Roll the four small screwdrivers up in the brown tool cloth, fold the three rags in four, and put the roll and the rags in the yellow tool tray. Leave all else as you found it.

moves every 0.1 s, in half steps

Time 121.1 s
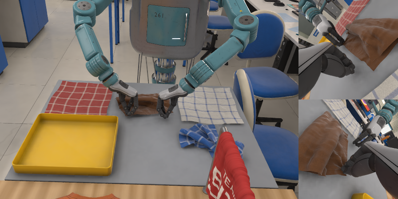C535 R484668470505599486599494489000t511543624i520543623m504551626e434594537 L521668467495599487600505498000t514457624i521449626m504450625e597594514

R507498472490496500500 L506500477490498502500t501497499i500503499
R507498472490498500500 L506502478490496500500
R505500473490498500500 L504500479490496500500i500502499
R503502475490498502500 L506498478490496502500
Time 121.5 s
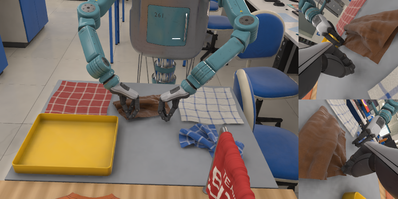C535 R485668464505598479599493492000t511543624i520543623m504551626e439596536 L522668462494598480600506500000t514456624i522449625m504450625e597594514

R504502477492498502500 L507500482492496502500
R504498479492498500500 L503500485492496502500m499500500
R503500485 L502500489494498499500t501498498
R502500489496500501500 L502500491496498499500
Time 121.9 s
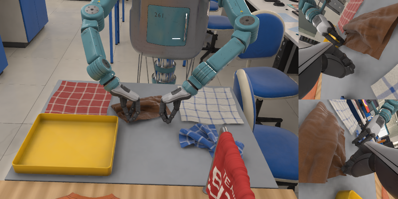C535 R486668460505597475600493493000t511543624i520543623m504551626e443597534 L523668459495597475600506502000t514456623i522449625m503450625e598595514

R501500494 Lt500499499i500502500
R500500498498500500500
R500500500
Li500501499m501500500
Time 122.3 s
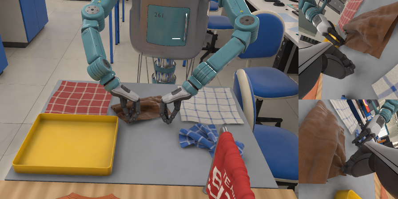C535 R486668459505596474600493493000t511543624i520543623m504551626e443597534 L524668458495596474600506503000t514457623i522449626m503450625e597594514

hold
L498498502t501501500i501498500m500498501
L495496507504498501500t500509500i501488502m500490501
L492492512508494500500t500518500i501481502m499482501
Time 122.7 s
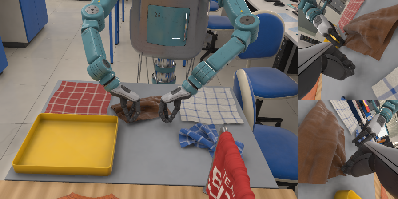C535 R486668459505596474600493493000t511543624i520543623m504551626e443597534 L523667459495597476600506504002t513462623i523447627m504444625e598594514

L491488516512492500500t501518501i500479501m500486500
L488488521512490500500i499488499m500489500
L486490523514490499500t501505500i499493498
L484494523515488501500i499498499e493478493
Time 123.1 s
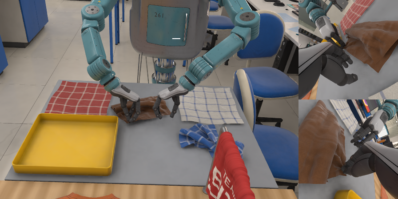C535 R486668459505596474600493493000t511543624i520543623m504551626e443597534 L520665464496599485599505512032t514477624i522430626m503430626e597591513

L483496526515488501500e491478494
L481500528514486499500e489484494
L477502531514486499500e485486495
L479506527514488499500t501499501i500501500m501501500
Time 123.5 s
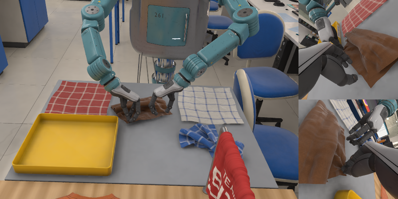C535 R486668459505596474600493493000t511543624i520543623m504551626e443597534 L516665470497600495597504522033t514477624i522429626m503429626e595587511

L484506521510490500500
L489510516506494499500
L493514507
L494518503
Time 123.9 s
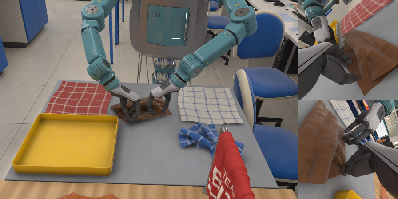C535 R486668459505596474600493493000t511543624i520543623m504551626e443597534 L514668473498600499597502526031t515476625i522430626m504430626e592586511

L498520502
L500518500
L500514498
L498508500
